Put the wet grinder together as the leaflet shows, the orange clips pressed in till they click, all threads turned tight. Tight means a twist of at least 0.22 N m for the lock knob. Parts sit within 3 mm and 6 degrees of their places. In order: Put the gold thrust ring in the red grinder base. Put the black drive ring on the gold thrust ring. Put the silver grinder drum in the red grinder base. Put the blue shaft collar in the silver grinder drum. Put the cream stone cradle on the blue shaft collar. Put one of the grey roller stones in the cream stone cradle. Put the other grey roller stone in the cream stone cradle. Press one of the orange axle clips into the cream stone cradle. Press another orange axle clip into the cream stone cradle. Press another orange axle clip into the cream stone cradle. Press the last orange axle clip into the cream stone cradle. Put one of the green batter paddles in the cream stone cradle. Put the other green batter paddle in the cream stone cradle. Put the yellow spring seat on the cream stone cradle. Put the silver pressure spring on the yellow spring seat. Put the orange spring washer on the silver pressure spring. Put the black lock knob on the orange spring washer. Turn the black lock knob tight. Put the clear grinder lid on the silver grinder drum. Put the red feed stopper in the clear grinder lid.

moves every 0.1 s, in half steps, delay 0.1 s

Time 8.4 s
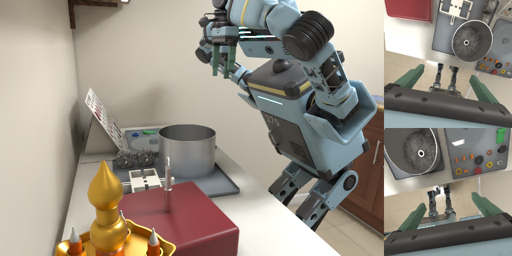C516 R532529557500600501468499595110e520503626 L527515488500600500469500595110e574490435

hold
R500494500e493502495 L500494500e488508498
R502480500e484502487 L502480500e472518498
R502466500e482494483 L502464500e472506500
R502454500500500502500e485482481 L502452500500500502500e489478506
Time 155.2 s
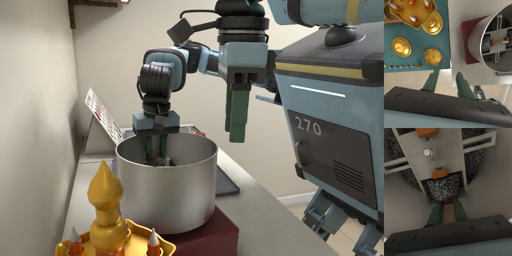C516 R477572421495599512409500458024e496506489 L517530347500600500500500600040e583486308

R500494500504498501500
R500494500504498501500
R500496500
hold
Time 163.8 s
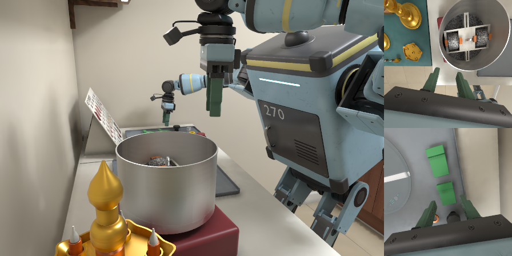C516 R465608630492600498471500596056e540536608 L512530383500600500493500600040e580487350

R500538500
R500528500
R500518500
R500510500
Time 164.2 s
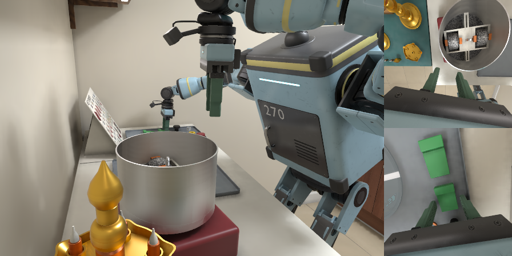C516 R466615630494600499471499596056e538536608 L512530383500600500493500600040e580487350

R500504500
R500502500
R500502500500500498460
R500500500500500498460
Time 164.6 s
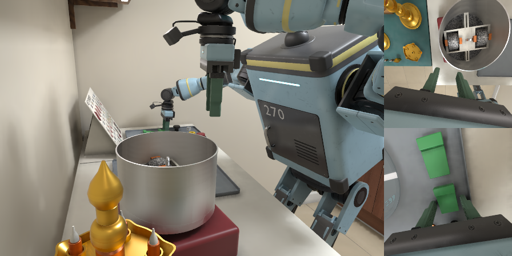C516 R466617630494600499471499596056e537536607 L512530383500600500493500600040e580487350

R500498500500500500460
R500500500500500500490
R502500500500500500490
R500500500500500500490
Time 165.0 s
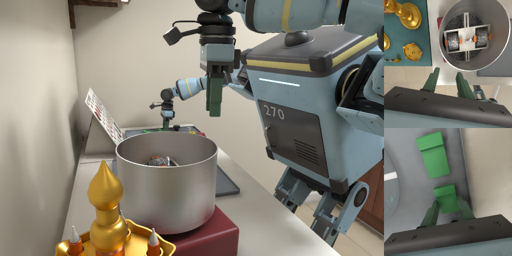C516 R466617630494600499471500596043e537536607 L512530383500600500493500600040e580487350

hold
hold
hold
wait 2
R500490500 L500490500500500500494
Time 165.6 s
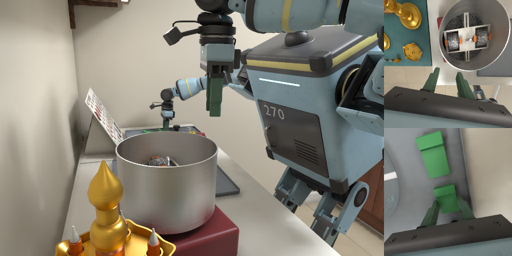C516 R466617630494600499471500596043e537536607 L512530383500600500493500600040e580487350

R500476498 L497478504
R502458490498498502500e517504507 L487468520506496501500
R501444478496494501500e527506506 L471468540514490504500
R501446443491486503500e531504507 L451484565521484507500
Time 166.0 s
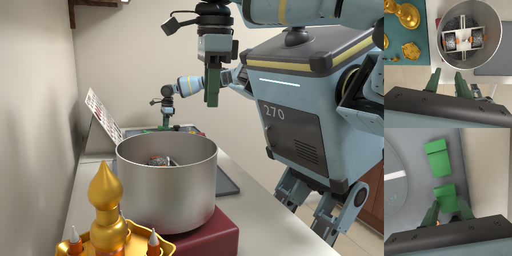C516 R466608628493600497469501595043e541536608 L509524388499600505489495599034e578485353

R502456407485478506500e531508507 L436502587527480508500
R504462387483474507500e530512505 L426512598531476507500
R503464381481472507500e522514501 L423512601533476509500
R503462377481472507500e514510500 L426512600533476511500
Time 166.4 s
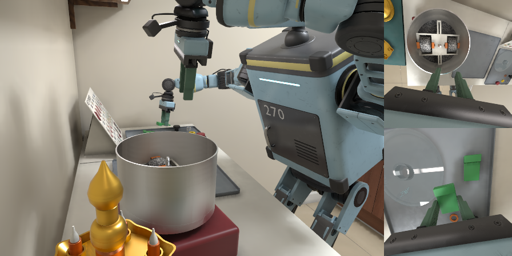C516 R466600609490599487454507589043e547538609 L495525406492597523476476594034e569486358

R505462377481472507500e506504501 L431512592531476509500
R505462377481472507500e498502500 L439506577525480508500
R505464377479472507500e490508496 L452506561521486507500
R505460377479470507500e481504495 L467500541515490506500
